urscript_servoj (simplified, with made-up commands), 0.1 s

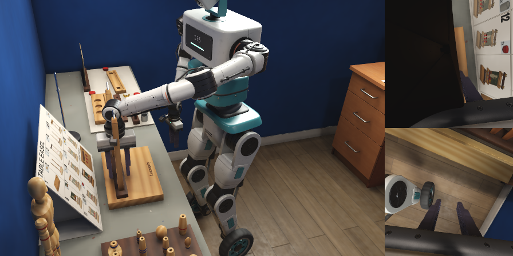R joints -30 41 -36 83 -164 36 -141, 71 -340 486, 0 0 -100, 0 -100 0, 42. L joints 93 22 -117 61 -75 69 -69, 587 200 861, 0 1 -100, 97 -25 0, 50. Torso joints 392. Base. Camera 913 1221 1728, -44 -72 -54, -86 51 3
right: servoj([-0.5233, 0.7187, -0.6358, 1.4538, -2.8563, 0.6238, -2.4664])
right: rq_move(170)
left: servoj([1.6229, 0.3885, -2.0478, 1.0623, -1.3048, 1.2056, -1.2083])
left: rq_move(155)
set_torso([0.392])
set_base([0.000, 0.000, 0.0000])

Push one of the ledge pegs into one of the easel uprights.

right: servoj([-0.5235, 0.7185, -0.6356, 1.4540, -2.8571, 0.6241, -2.4659])
left: servoj([1.6816, 0.4563, -2.0536, 1.2029, -1.3191, 1.2143, -1.1456])
set_base([0.000, 0.000, 0.0002])
